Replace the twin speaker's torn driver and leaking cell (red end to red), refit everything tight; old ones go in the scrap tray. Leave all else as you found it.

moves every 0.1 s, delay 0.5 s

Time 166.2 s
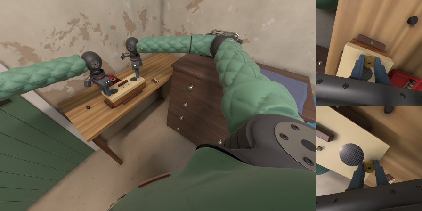C549 R462617422500600500503500600023e584550389 L420617372499600500419500559023e335554278 E472549

R500498498500557500500 L500498498499557500500
R500498498500556499500e492502503 L500498498500556500500
R500498498500556499500 L500498498500556500500
R499498498500558499500 L500498498500558500500e502500503
R500498499500557499500e491503503 L500498498500557500500
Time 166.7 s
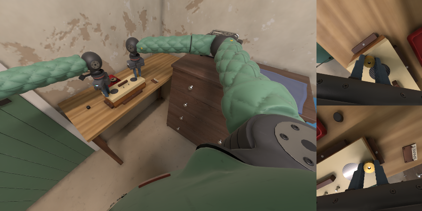C549 R462617422499600500588500548023e585550389 L420617372500600500510500600023e335554278 E472549

R500498499500557500500 L500498498500557500500
R500498499500554500500 L499498498500554500500
R500498499500544500500e492502502 L499498498500545500500
R500498499500529500500 L499498498500530500500
R500498499500515500500 L500498499500516500500
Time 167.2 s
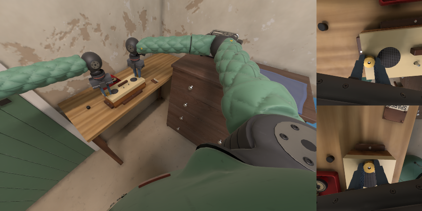C549 R462617422500600500586500449023e584550389 L420617372500600500590500543023e335552278 E472549

hold
L500498499500502500500
hold
R499498498500501500500
R499498498500505500500
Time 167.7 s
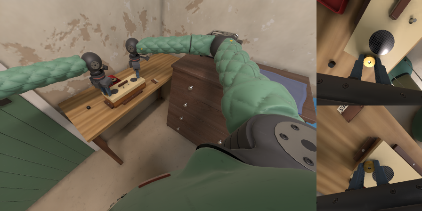C549 R462618422500600500521500402023e584550389 L420618372500600500593500463024e335553278 E472549

R499498498500509500510
R500498499500508500500
hold
hold
hold
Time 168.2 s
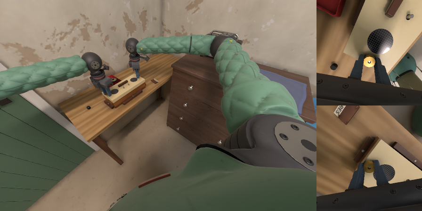C549 R462617422500600500515500401023e584550389 L420617372500600500591500459024e335553278 E472549

hold
R499498498500480500500
R499498498500461500500
R500498498500452500500e493502502
R500499499500451500500
R500498499500450500500
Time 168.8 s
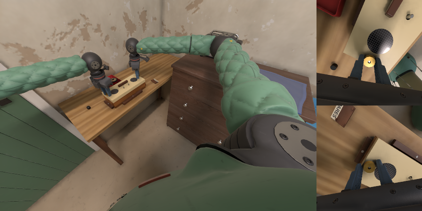C549 R462617422500600500506500400033e584550389 L420617372500600500591500459024e335553278 E472549

R500498499500451500500
R500498499501452500500e493502502
R500499498501453500500
R499498498500462500500
R499498499500473500467
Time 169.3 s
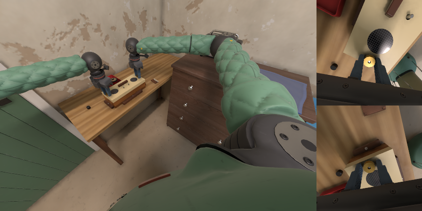C549 R462617422500600500570500429033e584550389 L420617372500600500591500459024e335553278 E472549

R500498499500486500500
hold
R500498499
hold
hold
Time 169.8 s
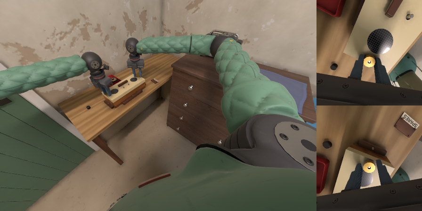C549 R462617422500600500600500499033e584550389 L420617372500600500591500459024e335552278 E472549

hold
hold
R499498498500501500500
R499498498500511500500
R500498498500519500500
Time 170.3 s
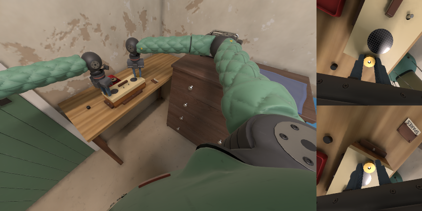C549 R462617422500600500600500506024e584550389 L420617372500600500591500459024e335553278 E472549

R500498498500516500500e493501502
hold
hold
hold
R499498498500517500500
R499498498500531500500
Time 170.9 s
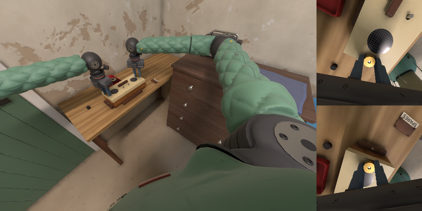C549 R462617422500600500599500490023e584551389 L420617372500600500591500459024e335552278 E472549

R499498498500525500500
hold
hold
hold
R499498498500517500500
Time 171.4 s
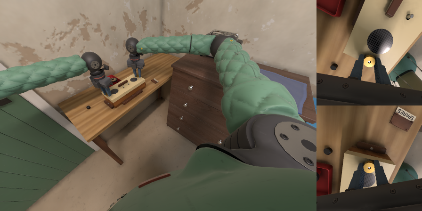C549 R462617422500600500596500472023e584550389 L420617372500600500591500459024e335552278 E472549

R499498498500531500500e492501502 Le502504503
R499498498500524500500
hold
hold
hold
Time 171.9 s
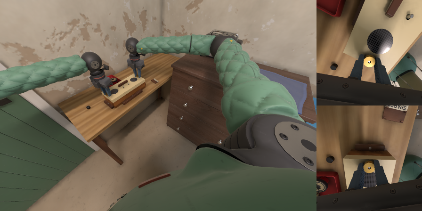C549 R462617422500600500590500456023e584550389 L420617372500600500591500459024e335553278 E472549

R499498498500523500500
R499498498500545500500
R499498498500545500500
R499498498500530500500
R499498498500516500500
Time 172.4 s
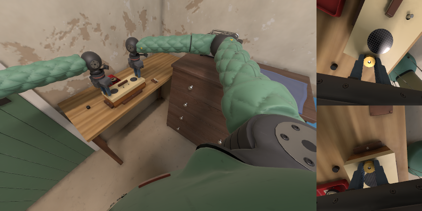C549 R462617422500600500574500433023e584549389 L420617372500600500591500459024e335552278 E472549

hold
R499498498500502500500
hold
hold
R499498498500506500500
